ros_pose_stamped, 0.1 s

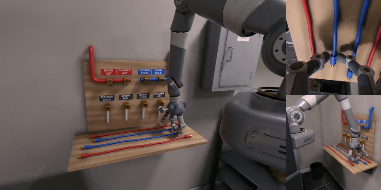R 456 -269 34, -11 -8 -99, 87 -49 -6, 14, tips 0 -20 176, 30 125 157, 0 18 178, -30 125 157. Camera 111 442 435, 63 -73 -25, -75 -66 3
pose: {position: {x: 0.4564, y: -0.2694, z: 0.0343}, orientation: {x: 0.860, y: 0.505, z: -0.068, w: 0.005}}
gripper: {position: 0.0145}
thumb: {thumb_x: 0.0000, thumb_y: -0.0201, thumb_z: 0.1757}
index: {index_x: 0.0303, index_y: 0.1248, index_z: 0.1569}
middle: {middle_x: 0.0000, middle_y: 0.0176, middle_z: 0.1779}
ring: {ring_x: -0.0303, ring_y: 0.1248, ring_z: 0.1569}

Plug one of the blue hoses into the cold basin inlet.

pose: {position: {x: 0.4565, y: -0.2685, z: 0.0252}, orientation: {x: 0.860, y: 0.506, z: -0.066, w: 0.007}}
gripper: {position: 0.0092}
thumb: {thumb_x: 0.0000, thumb_y: -0.0161, thumb_z: 0.1757}
index: {index_x: 0.0303, index_y: 0.1249, index_z: 0.1568}
middle: {middle_x: 0.0000, middle_y: 0.0136, middle_z: 0.1779}
ring: {ring_x: -0.0303, ring_y: 0.1249, ring_z: 0.1568}
